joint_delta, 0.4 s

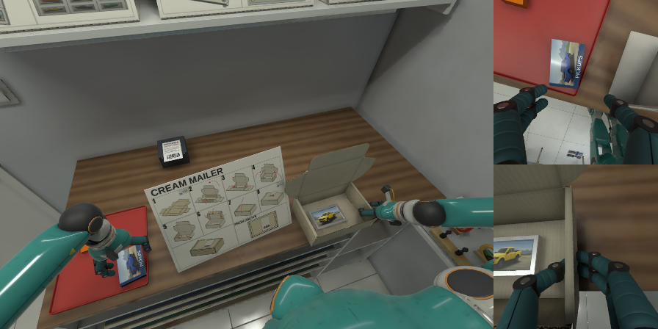R joints 57 114 -84 140 -152 31 -7, 359 -390 877, 56 6 -83, 2 -100 -6, 3, tips 0 -13 143, 12 7 145, -12 7 145. L joints 65 98 -55 113 -81 81 -42, 394 406 955, 0 -1 -100, 26 -97 1, 85, tips 0 52 146, 12 -50 147, -12 -50 147. Torso joints 467. Base. Camera 97 156 1605, 62 -20 -76, -30 -95 1

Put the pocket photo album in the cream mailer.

R500500499499500497501497t500526485i500483492m500478488 L494426487348462504350501t500500500i500500500m500500500 B500500500
